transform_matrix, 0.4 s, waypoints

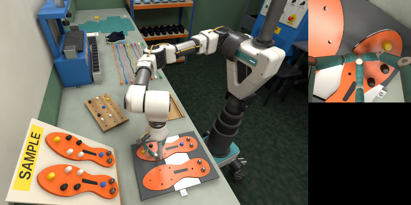R 588 111 877, 0 0 -100, -18 -98 0, 11, tips 0 -13 199, 10 6 199, -10 6 199. Base. Camera 777 452 1529, -34 -66 -67, -90 44 2
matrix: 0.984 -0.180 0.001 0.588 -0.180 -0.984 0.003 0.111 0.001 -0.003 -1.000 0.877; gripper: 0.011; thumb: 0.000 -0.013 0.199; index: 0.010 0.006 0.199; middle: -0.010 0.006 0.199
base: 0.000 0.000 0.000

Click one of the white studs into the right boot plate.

matrix: 0.984 -0.180 0.001 0.588 -0.180 -0.984 0.002 0.111 0.001 -0.002 -1.000 0.871; gripper: 0.068; thumb: 0.000 0.029 0.178; index: -0.040 -0.023 0.165; middle: 0.040 -0.023 0.164
